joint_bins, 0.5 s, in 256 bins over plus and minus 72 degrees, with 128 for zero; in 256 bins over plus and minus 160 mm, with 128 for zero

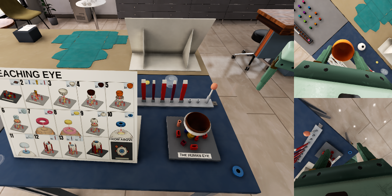R joints 113 68 -86 111 -127 129 -149, 454 -352 222, 0 -1 -100, -57 -82 0, 85. L joints 153 59 -114 89 136 -124 101, 528 436 399, 34 25 -91, 57 -82 -1, 67. Torso joints 254. Base. Camera 181 2 487, 67 2 -74, 3 -100 0

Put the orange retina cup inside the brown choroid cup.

128 127 128 128 128 128 128 197 128 128 128 128 128 128 127 144 128 97 76 128
